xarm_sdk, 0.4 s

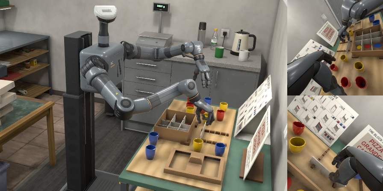R 675 -92 98, 0 0 -100, 100 9 0, 24, tips 17 27 124, 25 67 125, 6 67 125, -13 40 67. L 596 206 212, -1 0 -100, -70 72 1, 96, tips 17 13 122, 29 -106 123, 6 -107 125, -13 -40 67. Base. Camera 824 -1721 878, -27 89 -37, 95 31 5
right.set_servo_cartesian([675.1, -91.9, 98.4, -179.8, -0.2, 95.1])
right.set_gripper_position(212)
right.move_thumb(16.8, 26.7, 123.6)
right.move_index(25.3, 67.1, 124.8)
right.move_middle(5.6, 67.2, 124.7)
right.move_ring(-13.1, 40.3, 66.7)
left.set_servo_cartesian([595.6, 206.0, 211.9, 179.5, -0.3, -135.9])
left.set_gripper_position(850)
left.move_thumb(16.9, 12.9, 121.9)
left.move_index(29.1, -106.0, 123.5)
left.move_middle(5.6, -106.9, 124.6)
left.move_ring(-13.1, -40.4, 66.7)
base.move(0.0, 0.0, 0.0)

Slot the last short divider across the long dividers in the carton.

right.set_servo_cartesian([677.2, -92.1, 88.4, -180.0, 0.0, 89.2])
right.set_gripper_position(215)
right.move_thumb(16.8, 26.8, 123.6)
right.move_index(25.3, 67.3, 124.4)
right.move_ring(-13.3, 40.2, 66.8)
left.set_servo_cartesian([595.5, 205.8, 211.9, 179.5, -0.4, -135.9])
left.move_thumb(16.8, 12.6, 122.0)
left.move_ring(-12.9, -39.6, 67.0)
